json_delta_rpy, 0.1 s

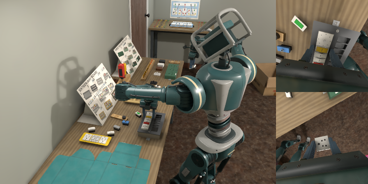R 555 -393 213, 2 1 -100, 43 -90 0, 44. L 395 171 66, 0 0 -100, -78 -63 0, 53. Base. Camera -600 961 1047, 69 -49 -53, -59 -81 -2

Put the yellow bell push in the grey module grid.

{"right": {"grip": 0.27}, "left": {"position": {"x": 3.0, "y": -0.8, "z": 10.6}, "rotation": {"roll": -0.1, "pitch": -0.1, "yaw": -1.0}}}
